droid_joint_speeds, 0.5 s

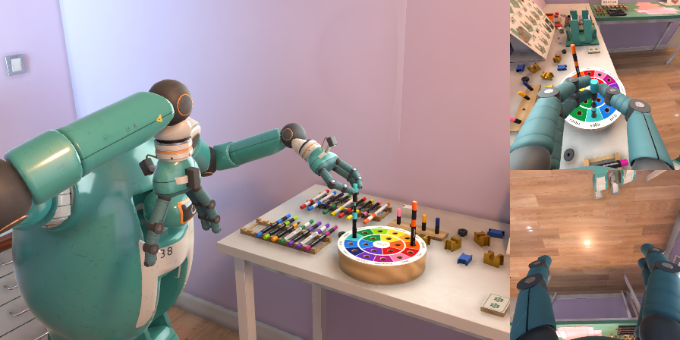R joints 107 77 -60 128 122 -99 0, 303 -189 334, 0 0 -100, 18 98 -1, 126, tips 0 -75 146, 12 74 147, -12 74 147. L joints -19 52 40 121 87 -52 64, 392 468 196, 84 -29 -46, -34 -94 -3, 7, tips 0 12 146, 12 -13 147, -12 -12 147. Torso joints 478. Base. Camera 829 -924 764, -44 84 -33, 89 45 -5

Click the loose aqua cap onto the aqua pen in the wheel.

[0.00, 0.00, 0.00, 0.00, 0.00, 0.00, 0.00, 0.00, 0.000, 0.000, 0.000, 0.000, 0.000, 0.000, 0.000, 0.000, 0.000, 0.00, -0.09, -0.10, -0.05, -0.03, 0.06, -0.12, 1.00, 0.000, 0.000, 0.000, 0.000, 0.000, 0.000, 0.000, 0.000, 0.000, 0.000, 0.000, 0.000, 0.000]
